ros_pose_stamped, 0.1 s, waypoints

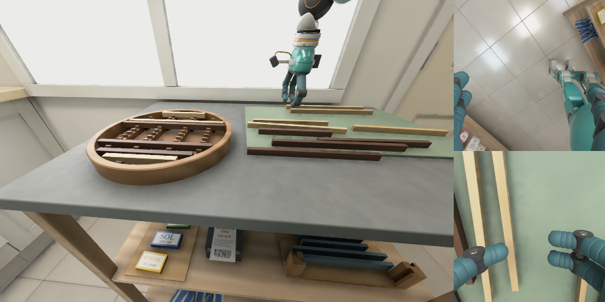R 360 -545 65, 4 -4 -100, 63 -77 6, 39, tips 0 -30 129, 12 26 131, -12 26 131. L 321 403 312, 0 -1 -100, 0 -100 1, 126, tips 0 75 145, 12 -74 147, -12 -74 147. Base. Head -46 33. Camera 170 -64 196, 59 -61 -54, -72 -70 0
right_pose: {position: {x: 0.3600, y: -0.5449, z: 0.0647}, orientation: {x: 0.942, y: 0.336, z: 0.011, w: 0.025}}
right_gripper: {position: 0.0386}
right_thumb: {thumb_x: 0.0000, thumb_y: -0.0296, thumb_z: 0.1292}
right_index: {index_x: 0.0115, index_y: 0.0263, index_z: 0.1305}
right_middle: {middle_x: -0.0115, middle_y: 0.0259, middle_z: 0.1308}
left_pose: {position: {x: 0.3205, y: 0.4028, z: 0.3124}, orientation: {x: 1.000, y: 0.001, z: -0.001, w: 0.003}}
left_gripper: {position: 0.1261}
left_thumb: {thumb_x: 0.0000, thumb_y: 0.0751, thumb_z: 0.1454}
left_index: {index_x: 0.0115, index_y: -0.0741, index_z: 0.1465}
left_middle: {middle_x: -0.0115, middle_y: -0.0741, middle_z: 0.1465}
base: {forward: 0.0000, left: 0.0000, turn_left: 0.000}
head: {pan: -0.800, tilt: 0.567}

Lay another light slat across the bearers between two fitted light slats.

right_pose: {position: {x: 0.3531, y: -0.5377, z: 0.0647}, orientation: {x: 0.942, y: 0.336, z: 0.006, w: 0.019}}
right_gripper: {position: 0.0285}
right_thumb: {thumb_x: 0.0000, thumb_y: -0.0256, thumb_z: 0.1292}
right_index: {index_x: 0.0115, index_y: 0.0193, index_z: 0.1305}
right_middle: {middle_x: -0.0115, middle_y: 0.0209, middle_z: 0.1308}
left_pose: {position: {x: 0.3210, y: 0.4030, z: 0.3119}, orientation: {x: 1.000, y: 0.001, z: -0.001, w: 0.003}}
base: {forward: 0.0000, left: 0.0002, turn_left: 0.000}
head: {pan: -0.799, tilt: 0.567}
